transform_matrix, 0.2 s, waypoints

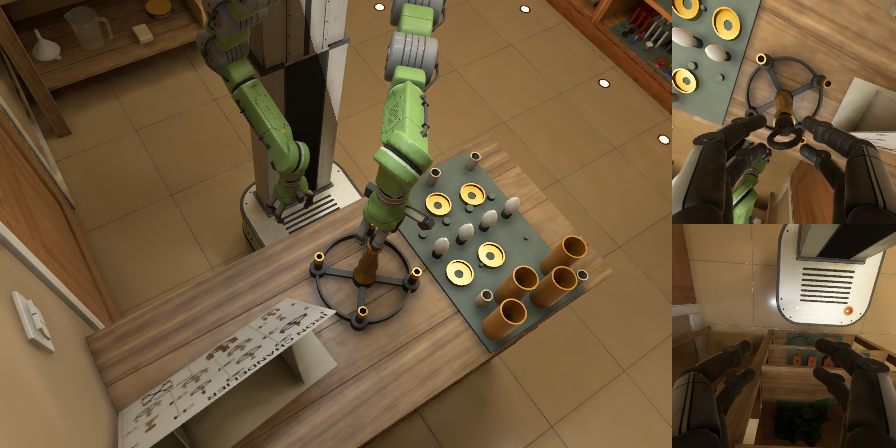R 172 -186 702, 0 0 -100, -8 100 0, 70, tips 18 -43 147, 18 43 147, -18 43 147, -18 -43 147. L 506 -177 1098, 0 0 -100, 39 -92 0, 39, tips 18 27 146, 18 -27 146, -18 -28 146, -18 27 146. Base. Camera 833 -576 2029, -36 31 -88, 53 84 8
right matrix: -0.997 -0.082 0.002 0.172 -0.082 0.997 -0.003 -0.186 -0.002 -0.003 -1.000 0.702; gripper: 0.070; thumb: 0.018 -0.043 0.147; index: 0.018 0.043 0.147; middle: -0.018 0.043 0.147; ring: -0.018 -0.043 0.147
left matrix: 0.922 0.387 0.003 0.506 0.387 -0.922 -0.003 -0.177 0.002 0.004 -1.000 1.098; gripper: 0.039; thumb: 0.018 0.027 0.146; index: 0.018 -0.027 0.146; middle: -0.018 -0.028 0.146; ring: -0.018 0.027 0.146
base: 0.000 0.000 0.000

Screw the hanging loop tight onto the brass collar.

right matrix: -0.997 -0.082 0.003 0.172 -0.082 0.997 -0.004 -0.186 -0.002 -0.004 -1.000 0.702
left matrix: 0.666 0.746 0.003 0.507 0.746 -0.666 0.000 -0.177 0.002 0.002 -1.000 1.098; index: 0.018 -0.028 0.146; ring: -0.018 0.028 0.146
